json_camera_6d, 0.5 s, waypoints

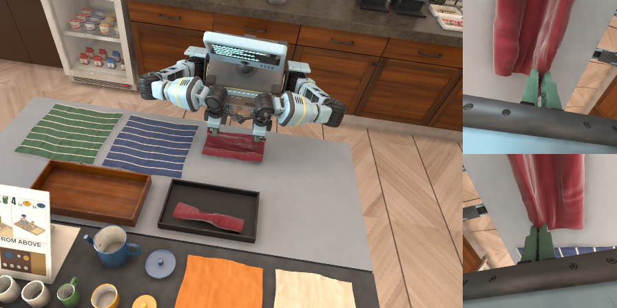R -68 -98 1356, -6 54 84, -14 83 -54, 2. L 110 -69 1351, -5 52 85, 13 -84 52, 7. Base. Camera 1010, 9 -68 -73
{"right": {"position": [-0.068, -0.098, 1.356], "rotation": [0.988, 0.150, -0.026, -0.140, 0.828, -0.543], "gripper": 0.002}, "left": {"position": [0.110, -0.069, 1.351], "rotation": [-0.989, -0.143, 0.025, 0.135, -0.842, 0.523], "gripper": 0.007}, "base": [0.000, 0.000, 0.000]}

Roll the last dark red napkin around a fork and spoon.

{"right": {"position": [-0.074, -0.074, 1.325], "rotation": [0.988, 0.151, -0.025, -0.144, 0.861, -0.487], "gripper": 0.000}, "left": {"position": [0.106, -0.047, 1.325], "rotation": [-0.989, -0.145, 0.022, 0.139, -0.878, 0.458], "gripper": 0.006}, "base": [0.000, 0.000, 0.000]}
